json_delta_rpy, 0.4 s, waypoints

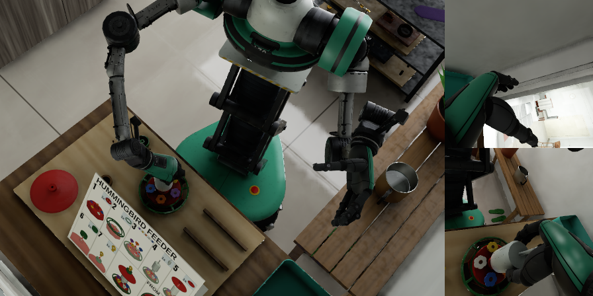R 476 -93 170, 1 -1 -100, -48 87 -1, 49, tips 14 11 124, 24 76 125, 6 75 125, -10 40 58, -21 40 53. L 530 322 673, 83 -55 10, -55 -78 31, 96, tips 15 12 123, 21 -106 124, 4 -106 125, -13 -107 122, -28 -104 102. Base. Camera 1011 224 1628, -43 -13 -89, -47 88 10

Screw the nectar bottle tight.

{"right": {"position": {"x": 2.5, "y": -0.1, "z": 0.2}, "rotation": {"roll": 1.0, "pitch": -0.3, "yaw": -46.5}, "grip": 0.36, "thumb": {"thumb_x": 1.4, "thumb_y": 14.9, "thumb_z": -2.1}, "index": {"index_x": -1.3, "index_y": -8.3, "index_z": -1.1}, "middle": {"middle_x": -0.2, "middle_y": -7.6, "middle_z": -1.9}, "ring": {"ring_x": 0.0, "ring_y": 1.0, "ring_z": -1.0}, "little": {"little_x": 0.3, "little_y": 0.2, "little_z": -0.3}}, "left": {"position": {"x": 0.2, "y": 0.0, "z": -0.1}, "rotation": {"roll": 0.0, "pitch": 0.0, "yaw": 0.1}}}
